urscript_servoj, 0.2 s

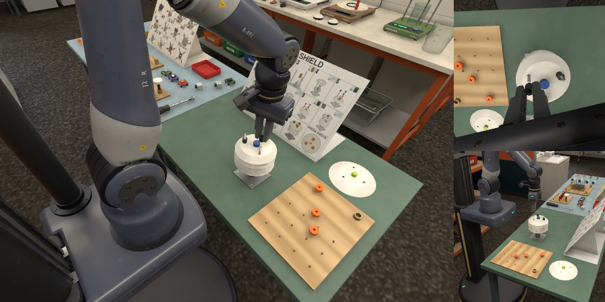R joints 5 17 109 0 54 -20, 393 -29 209, 0 0 -100, -25 97 0, 13. Torso joints 584. Base. Camera 11 -330 644, 45 52 -72, 77 -64 2
servoj([0.0890, 0.3051, 1.8959, 0.0015, 0.9453, -0.3444])
rq_move(226)
set_torso([0.584])
set_base([0.000, 0.000, 0.0000])

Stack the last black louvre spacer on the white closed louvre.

servoj([0.0883, 0.3316, 1.9137, 0.0015, 0.9008, -0.3438])
rq_move(235)
